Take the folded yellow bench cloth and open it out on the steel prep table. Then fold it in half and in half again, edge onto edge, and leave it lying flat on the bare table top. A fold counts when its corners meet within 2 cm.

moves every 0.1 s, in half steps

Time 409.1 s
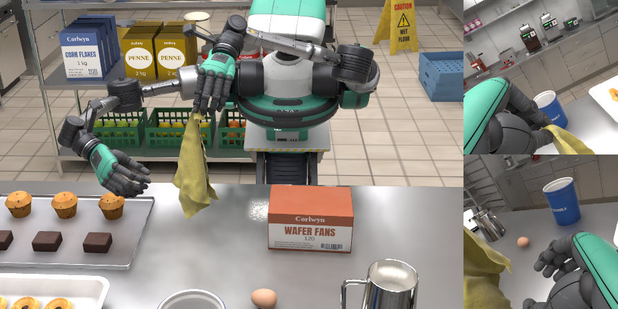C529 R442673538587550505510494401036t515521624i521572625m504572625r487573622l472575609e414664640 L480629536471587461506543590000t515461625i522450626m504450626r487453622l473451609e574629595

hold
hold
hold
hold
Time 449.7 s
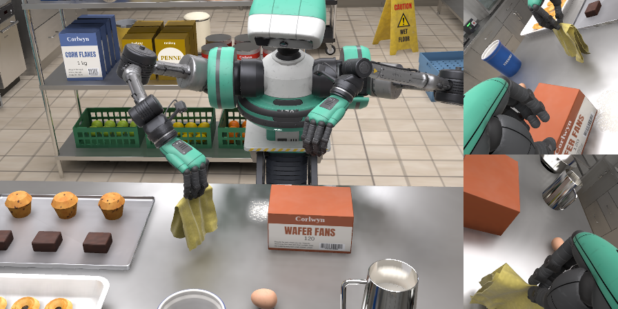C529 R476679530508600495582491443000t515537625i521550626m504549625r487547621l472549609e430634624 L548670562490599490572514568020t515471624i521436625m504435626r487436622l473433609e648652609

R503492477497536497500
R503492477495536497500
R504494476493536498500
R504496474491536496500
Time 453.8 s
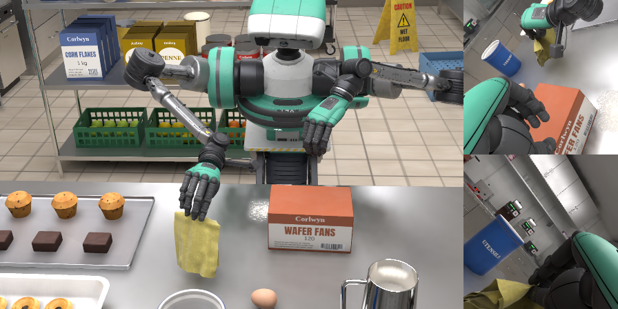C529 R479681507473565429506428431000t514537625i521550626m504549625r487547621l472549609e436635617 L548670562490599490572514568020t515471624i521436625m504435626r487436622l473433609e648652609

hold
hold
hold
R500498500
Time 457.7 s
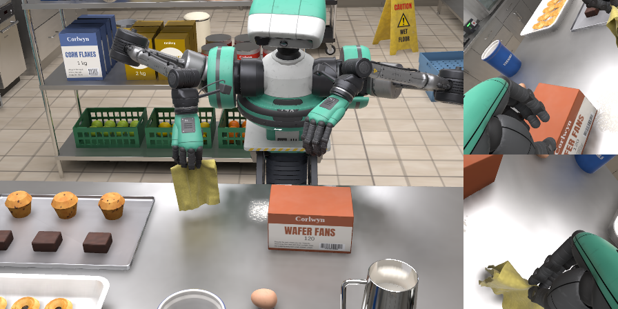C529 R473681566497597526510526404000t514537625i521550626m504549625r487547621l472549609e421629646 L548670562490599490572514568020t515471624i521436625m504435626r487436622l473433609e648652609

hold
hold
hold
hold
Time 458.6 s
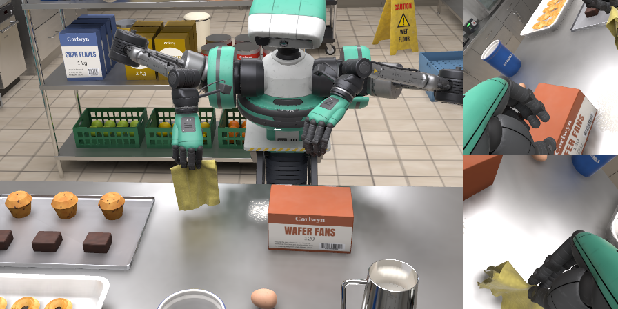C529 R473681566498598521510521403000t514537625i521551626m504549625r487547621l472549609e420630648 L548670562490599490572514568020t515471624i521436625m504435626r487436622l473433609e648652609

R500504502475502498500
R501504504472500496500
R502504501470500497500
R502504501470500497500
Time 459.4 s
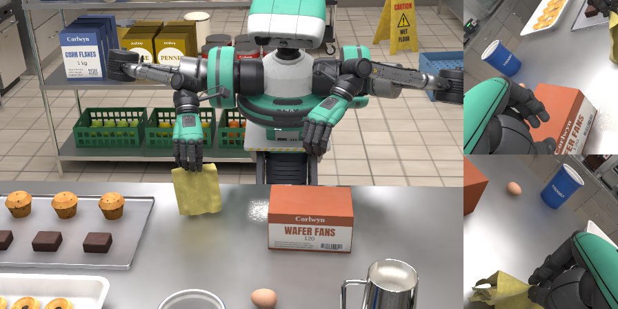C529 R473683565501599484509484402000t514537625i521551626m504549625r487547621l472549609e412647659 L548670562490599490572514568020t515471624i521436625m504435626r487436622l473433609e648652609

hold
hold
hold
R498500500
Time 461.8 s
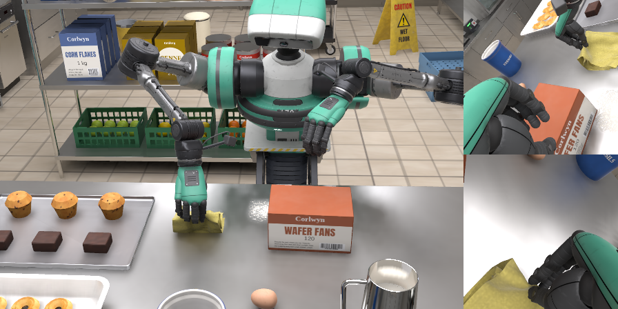C529 R476705537498598520510521403000t514537625i521551626m504549625r487547621l472549609e431630625 L548670562490599490572514568020t515471624i521436625m504435626r487436622l473433609e648652609

R504538441513500501500
R505528452508500500500
R504518464504502501500
R502508481
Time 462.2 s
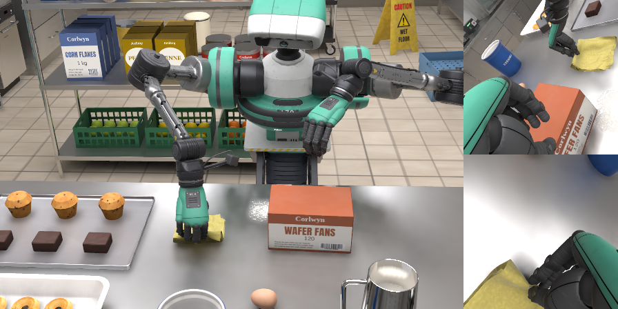C529 R477711528498596527509527404000t514537625i521551626m504549625r487547621l472549609e439635613 L548670561490599490572514568020t515471624i521436625m504435626r487436622l473433609e648652609

hold
hold
hold
hold
hold
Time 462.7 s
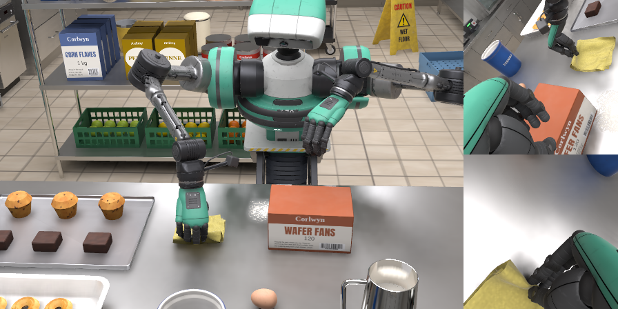C529 R477711528498597526509526404000t514537625i521551626m504549625r487547621l472549609e440635613 L548670562490599490572514568020t515471624i521436625m504435626r487436622l473433609e648652609

L483508508495496503500
L465514517487494507500
L447522525481492513500
L433526529475492516500
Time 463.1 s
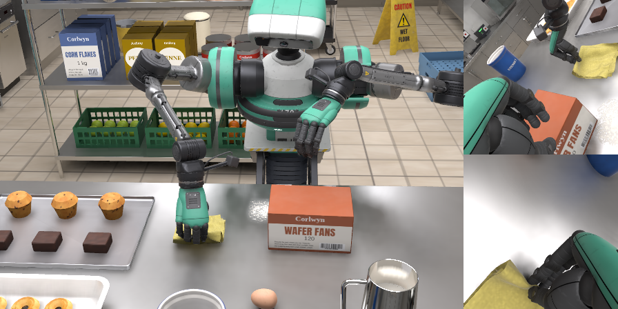C529 R477711528498597526509526404000t514537625i521551626m504549625r487547621l472549609e440635613 L542673564485597481568524569020t515471624i521436625m504435626r487436622l473433609e646653607

L428530532471492517500
L428532532471490517500
L429534530472490519500e450524455
L432536527472492519500
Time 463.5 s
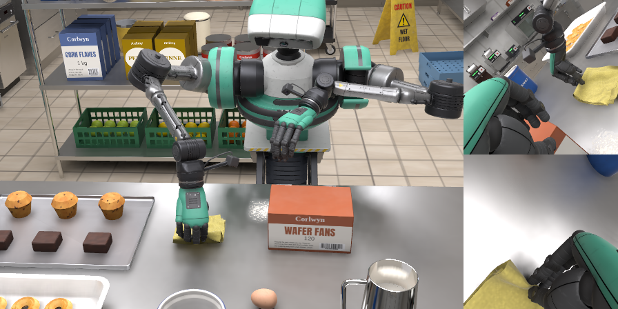C529 R477711528498597526509526404000t514537625i521551626m504549625r487547621l472549609e440635613 L526679570475588460559546566020t515471624i521436625m504435626r487436622l473433609e637657599

L433542523473492517500
L434548516477492516500
L437554511477492516500e417554465
L438560509477492514500e419556473
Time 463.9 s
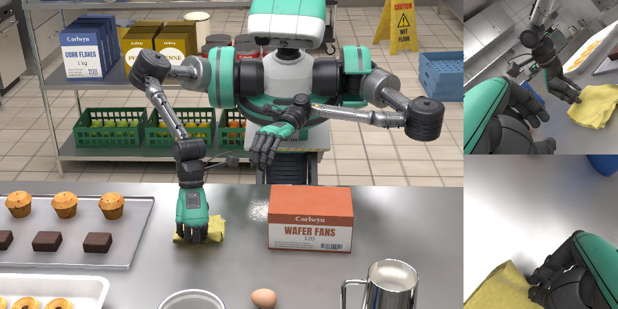C529 R477711528498597526509526404000t514537625i521551626m504549625r487547621l472549609e440635613 L511689573468577444549564560020t515471624i521436625m504435626r487436622l473433609e621668590

L440564507477492514500e419558481
L444562506479492513500
L454552505482494513500
L468538504488496509500
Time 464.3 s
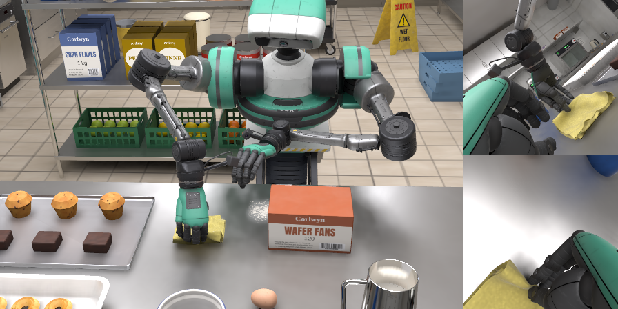C529 R477711528498597526509526404000t514537625i521551626m504549625r487547621l472549609e440635613 L500701573465565433540575552020t515471624i521436625m504435626r487436622l473433609e605680587

L484518502493498504500
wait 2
L500500500
hold
Rt501509497i500498499m500502499r500505501l499505501
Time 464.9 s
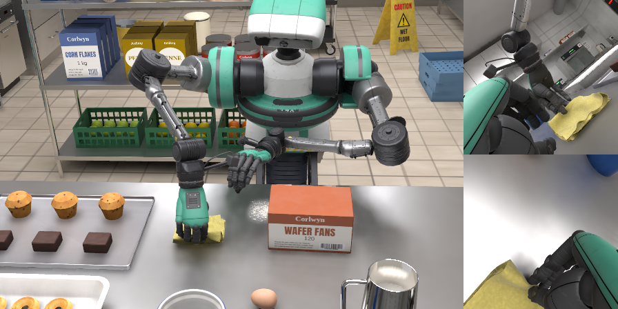C529 R477711528498597526509526404000t514537625i521551626m504549625r487547621l472549609e440635613 L497704574464561429537579549020t515471624i521436625m504435626r487436622l473433609e602683588

Rt501498499i500509500m500511500r500511501l499511501
Rt501491500i500515501m500516501r500514500l500517500
Rt501488500i500515499m500514500r500515500l500514500
Rm500508500r501509500l501507499
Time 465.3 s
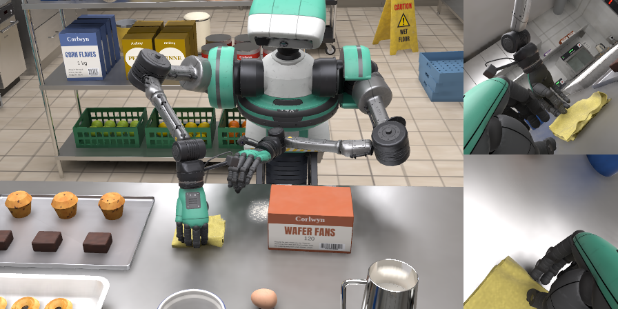C529 R477711528498597526509526404017t515531624i521563626m504563626r487561621l472564610e440635613 L497704574464561429537579549020t515471624i521436625m504435626r487436622l473433609e602683588

Rt500496500i500504499r500506500l501505499
hold
hold
hold
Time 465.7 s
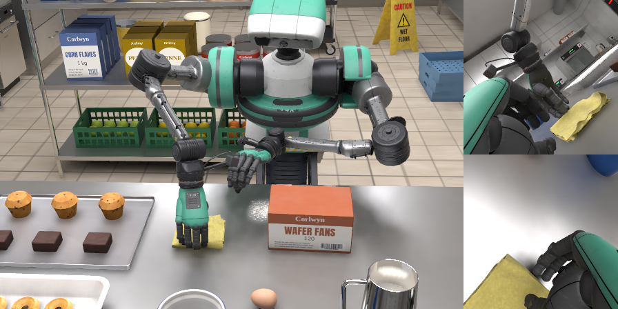C529 R477711528498597526509526404025t515527624i521567625m504566625r487567622l473569609e440635613 L497704574464561429537579549020t515471624i521436625m504435626r487436622l473433609e602683588

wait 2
R500496500
R500488498
R501476496
R500452500
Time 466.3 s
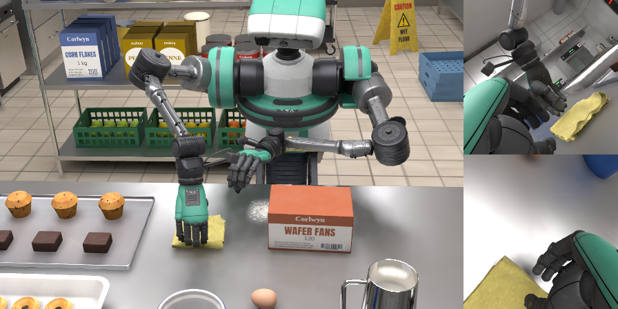C529 R477708527498597526509526404025t515527624i521567625m504566625r487567622l473569609e440634613 L497704574464561429537579550020t515471624i521436625m504435626r487436622l473433609e602683588

R499436504
R499454506
R501484504
R500498500
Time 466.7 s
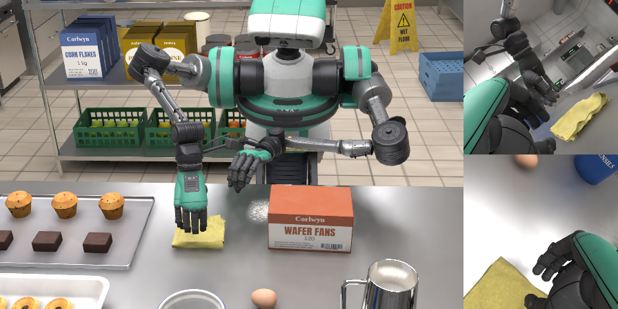C529 R477700528498597526509526404025t515527624i521567625m504566625r487567622l473569609e440631615 L497704574464561429537579549020t515471624i521436625m504435626r487436622l473433609e602683588

hold
R500500500500498500500t500497500i500503500m500503500r500503500l500503500
R498498507498492499500t500492500i500508500m500509500r500509500l500509500
R493496512498484499500t500490500i500510500m500510500r500510500l500510500
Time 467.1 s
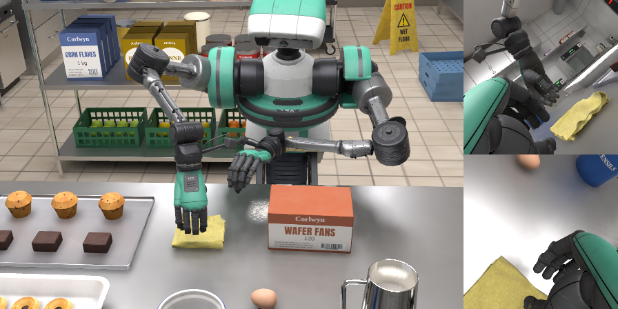C529 R476700529497597525513525404034t515523624i521571625m504571625r487572622l473574609e439632616 L497704574464561429537579550020t515471624i521436625m504435626r487436622l473433609e602683588

R486494520495474497500
R485496524495466495500
R483494525493464496500
R483496525493464496500
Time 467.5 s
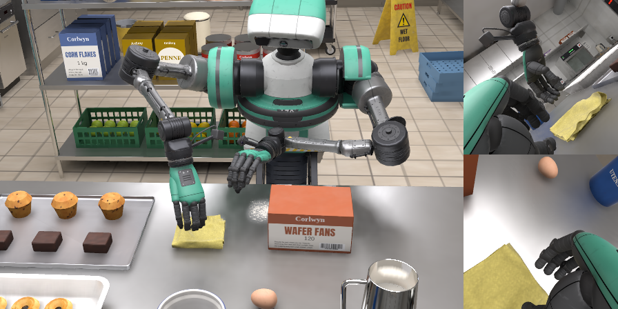C529 R473699533494598519537520409045t515517624i521577625m504577625r487577622l473579609e432634621 L497704574464561429537579549020t515471624i521436625m504435626r487436622l473433609e602683588

R483494525493464496500
R483496525495464495500
R483494523495464495500
R483496525495464495500
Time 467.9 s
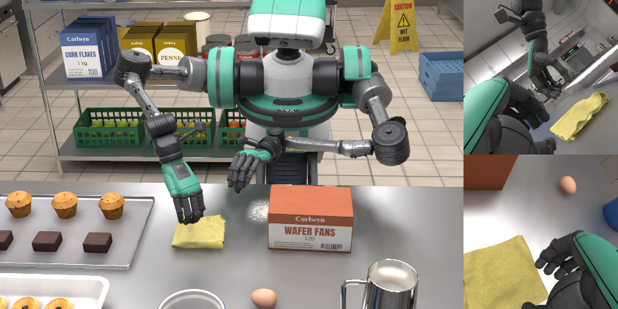C529 R469697538493599512560514421045t515517624i521577625m504577625r487577622l473579609e425639627 L497704574464561429537579549020t515471624i521436625m504435626r487436622l473433609e602683588

R485498524493464496500
R485500522495466495500 L500498500
R485502522495466495500 L496498493506496499500
R485506522497464497500 L491500482512490497500
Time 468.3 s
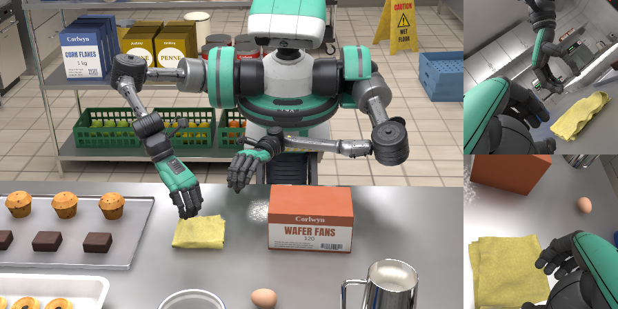C529 R466698543494600505579508439045t515517624i521577625m504577625r487577622l473579609e421643631 L497704572466564431537577552020t515471624i521436625m504435626r487436622l473433609e602683587

R486508520499462496500e495508503 L483502473520484497500e470500497
R486510518499464494500e498506500 L480500468524482496500
R488512519499464494500e500504498 L479498466525480494500
R488514519499464496500e501504496 L481500464525480494500
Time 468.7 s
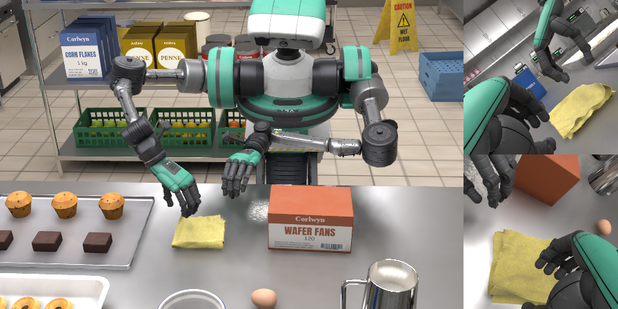C529 R463700546496600502593504462045t515517624i521577625m504577625r487577622l473579609e420645632 L493705566478576439531565570020t515471624i521436625m504435626r487436622l473433609e595683587

R490512517499464496500 L479500464526480496500
R490514519501464496500 L479500464526480496500
R490514517499464496500 L481500464526480496500
R492514516499464496500 L481500464523480494500
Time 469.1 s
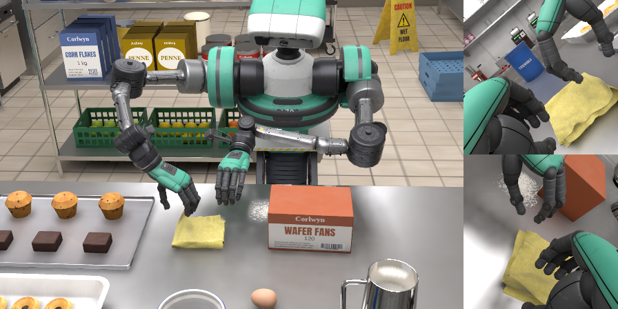C529 R461703550499600500599501488045t515517624i521577625m504577625r487577622l473579609e421647631 L489706558488587453521549585020t515471624i521436625m504435626r487436622l473433609e586684588

R493512514499470496500 L485500471519484495500
R494508510499480496500 L489500480514488499500
R497504505500490498500 L495500489
L499498496502498500500
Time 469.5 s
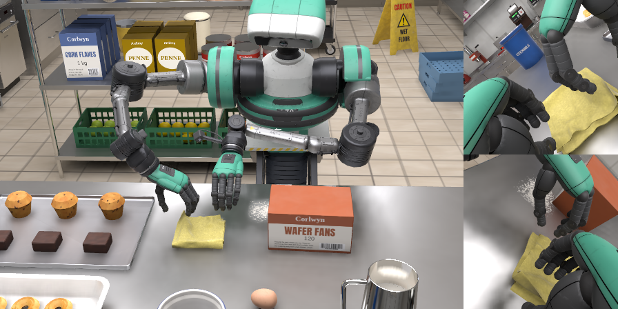C529 R460705552501600500600499501045t515517624i521577625m504577625r487577622l473579609e421648629 L487707555493591460515541590020t515471624i521436625m504435626r487436622l473433609e579684589

R500498502
L500498502
hold
R500500500
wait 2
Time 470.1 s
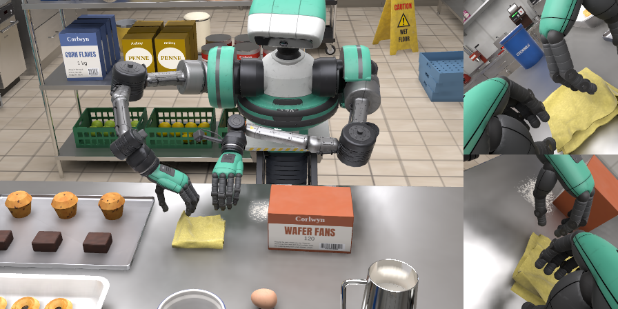C529 R460705552501600500600499501045t515517624i521577625m504577625r487577622l473579609e421648629 L487706555493591460515540590020t515471624i521436625m504435626r487436622l473433609e579683589

hold
R502512501 L491512496e493488496
R505526503e503498497 L482526494e486480495
R503532503 L484532494e487490499
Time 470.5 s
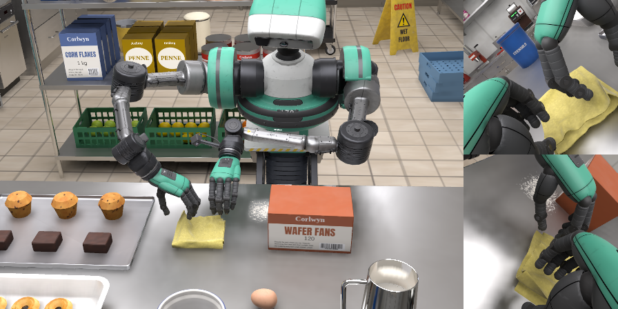C529 R460709552501600500600499501045t515517624i521577625m504577625r487577622l473579609e421648629 L485710554493591460515541590020t515471624i521436625m504435626r487436622l473433609e578681588

R502522501 L491524496
R501514504 L498516499
R500504502500498502500
hold
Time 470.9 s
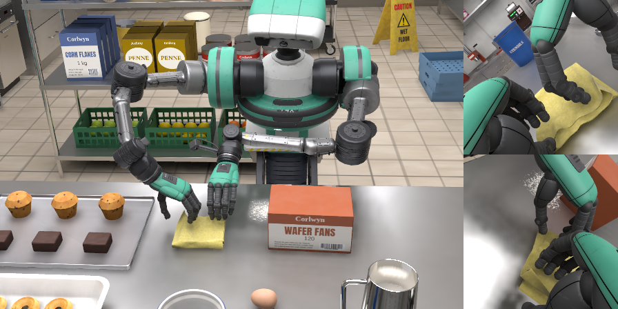C529 R460711552500600500600500502045t515517624i521577625m504577625r487577622l473579609e421649629 L484713554493591460515541590020t515471624i521436625m504435626r487436622l473433609e577682589

R500500500500500500500
hold
L500500500
L500502500
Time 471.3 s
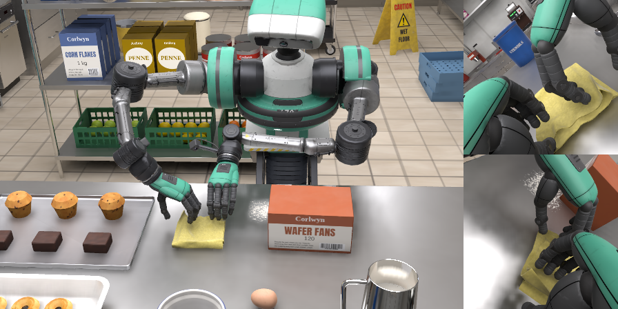C529 R460711552500600500600500502045t515517624i521577625m504577625r487577622l473579609e421649629 L484713553493591460515541590020t515471624i521436625m504435626r487436622l473433609e577682589

L500504500
L500504502
L500504502
L500504500
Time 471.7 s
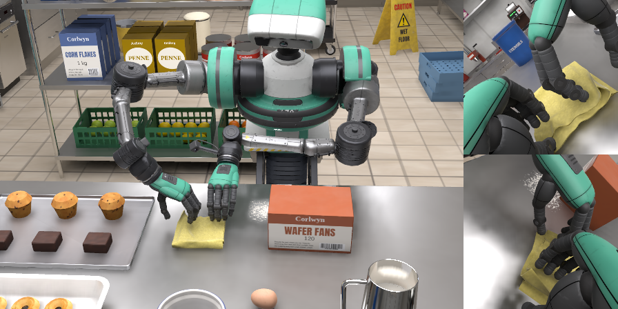C529 R460711552500600500600500502045t515517624i521577625m504577625r487577622l473579609e421649629 L484714554493591460515541590020t515471624i521436625m504435626r487436622l473433609e577682589

L502504500
L500504500
L500504500
L500498500
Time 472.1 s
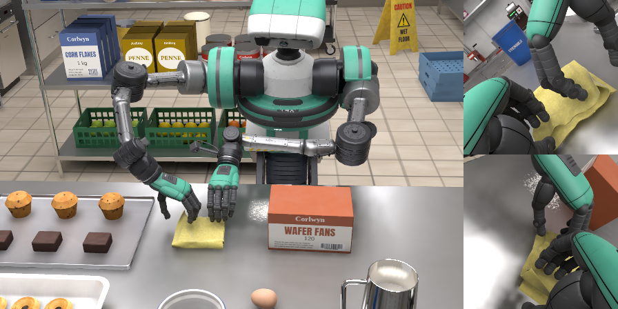C529 R460711552500600500600500502045t515517624i521577625m504577625r487577622l473579609e421649629 L484715554493591460515541590019t515469624i521436625m504435626r487436622l473433609e577683589

Lt500502501
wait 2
Lt500501500
hold
R500502500
R500506500
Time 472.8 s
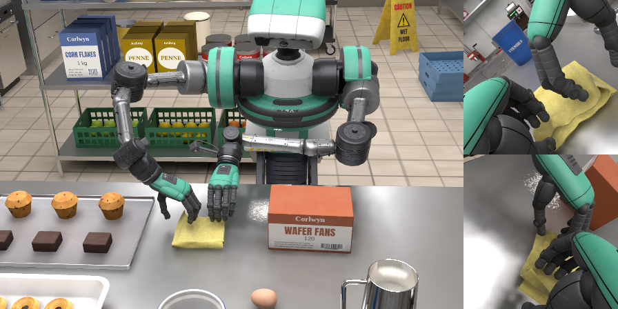C529 R460712552500600500600500502045t515517624i521577625m504577625r487577622l473579609e421649629 L484714553493591460515541590020t515470624i521436625m504435626r487436622l473433609e577683589

R498510500 L500502500t500501500
R497508503
R495504503
R491502504
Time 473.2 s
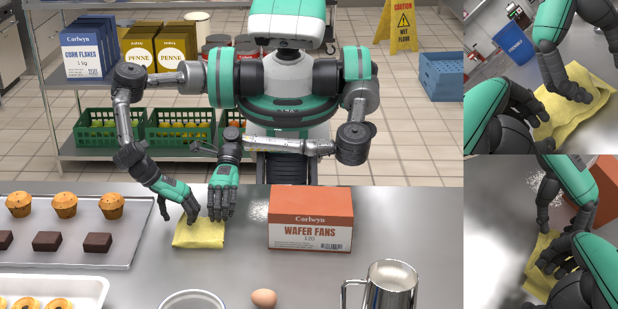C529 R460713553500600500600500502045t515517624i521577625m504577625r487577622l473579609e421649629 L484714553493591460515541590019t515470624i521436625m504435626r487436622l473433609e577683589

R489500505 Lt500502500
R489500505
R491500504
Lt500502501
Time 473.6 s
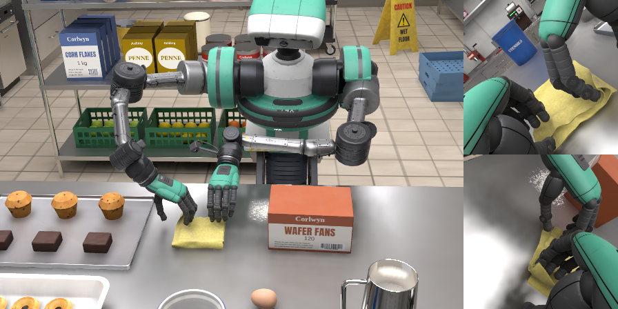C529 R457713553500600500600500501045t515517624i521577625m504577625r487577622l473579609e420650630 L484714553493591460515541590019t515470624i521436625m504435626r487436622l473433609e577683589

hold
Lt500503501
hold
R498500500
R496502501
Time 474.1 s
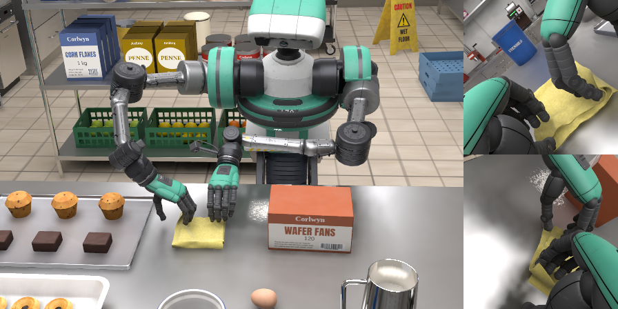C529 R457713554500600500600500502045t515517624i521577625m504577625r487577622l473579609e420650630 L484714553493591460515541590020t515470624i521436625m504435626r487436622l473433609e577683589

R494502501
R490502502
R488500503
R488500503
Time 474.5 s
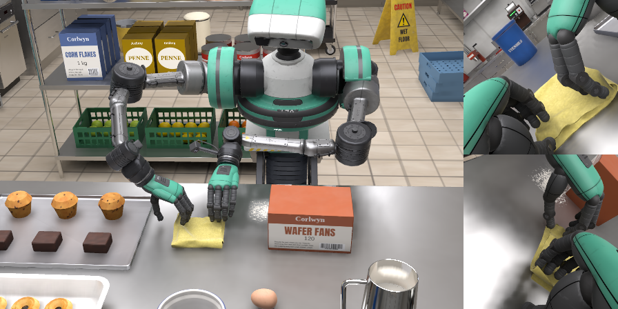C529 R455714554500600500600500502045t515517624i521577625m504577625r487577622l473579609e420650631 L484714553493591460515541590020t515470624i521436625m504435626r487436622l473433609e577683589

R490500502 Lt500504501
hold
hold
hold
R496498499
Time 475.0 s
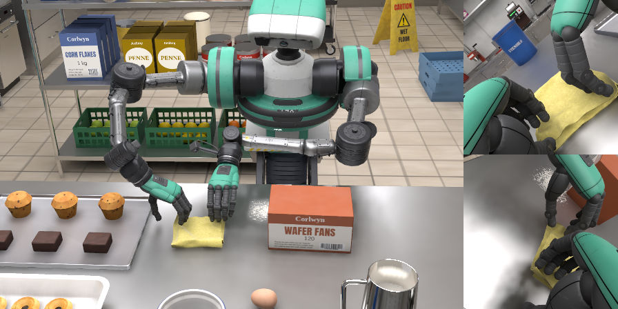C529 R454714554500600500600500501045t515517624i521577625m504577625r487577622l473579609e420650631 L484714553493591460515541590020t515470624i521436625m504435626r487436622l473433609e577683589

R489500499
R487502499
R489504499
R490504500
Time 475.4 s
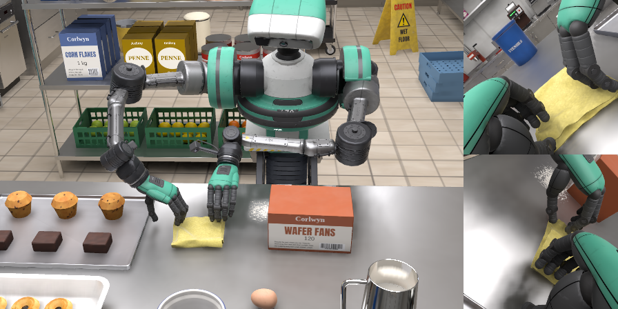C529 R451714554500600500600500502045t515517624i521577625m504577625r487577622l473579609e420650631 L484714553493591460515541590020t515470624i521436625m504435626r487436622l473433609e577683589

R492504500
R494502499
hold
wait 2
R500502500
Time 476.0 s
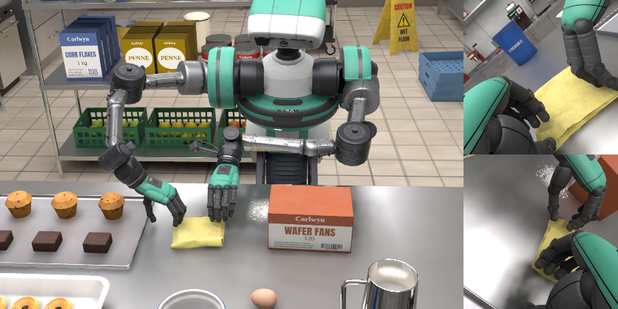C529 R450715554500600500600500501045t515517624i521577625m504577625r487577622l473579609e420651631 L484714553493591460515541590020t515470624i521436625m504435626r487436622l473433609e577683589

R498504500
R498504500
hold
R500496500
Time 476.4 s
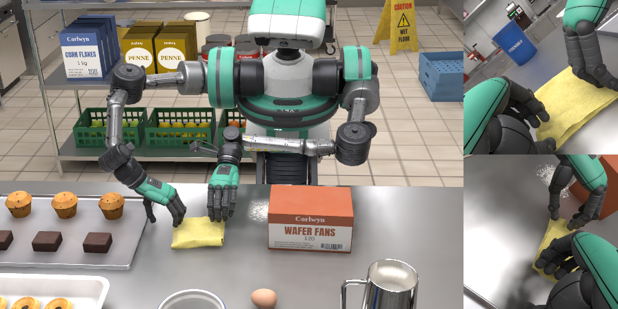C529 R450715554500600500600500502045t515517624i521577625m504577625r487577622l473579609e420651631 L484714553493591460515541590020t515471624i521436625m504435626r487436622l473433609e577683589

R500488500 L500500502t500504500
R503478497 L500492502
R507470494 L503480503
R513466493 L514464505t500501500
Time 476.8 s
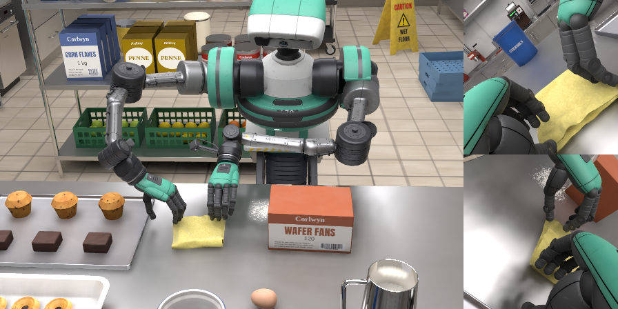C529 R451711553500600500600500501045t515517624i521577625m504577625r487577622l473579609e420650631 L484713554493591460515540590023t515474625i521436625m504435626r487436622l473433609e577682589

R517468494 L522456505t500498500
R514480497 L517468502t500497500
Lt500497500
hold
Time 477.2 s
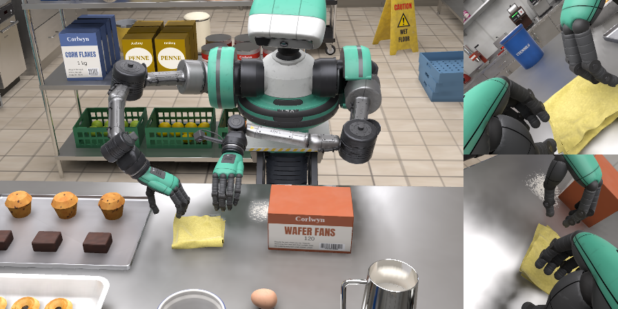C529 R453707552500600500600500502045t515517624i521577625m504577625r487577622l473579609e421648630 L487706555493591460515541590021t515472624i521436625m504435626r487436622l473433609e580680588

hold
hold
R507490502 L490514500
R514484505 L479528499
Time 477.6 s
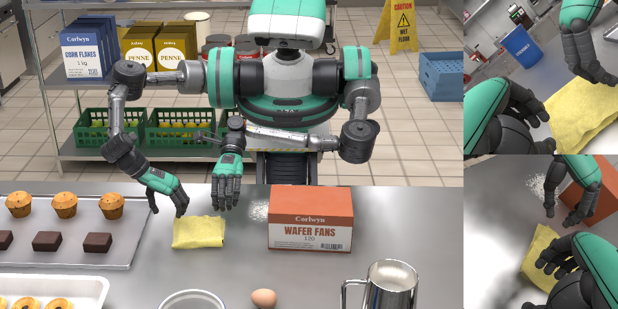C529 R454707553500600500600500502045t515517624i521577625m504577625r487577622l473579609e420648630 L487708554493591460515541590020t515471624i521436625m504435626r487436622l473433609e579681588

R520482507 L478532501
R525486510 L486528501
R525488508 L494520499e494502501
R520492507 L498512500
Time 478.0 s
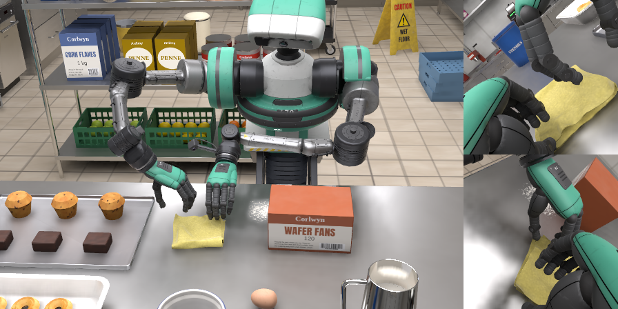C529 R458703554500600500600500502045t515517624i521577625m504577625r487577622l473579609e420647632 L483714554493591460515541590020t515471624i521436625m504435626r487436622l473433609e576683589

R512496505
R504500501 L500500500
hold
R500500500
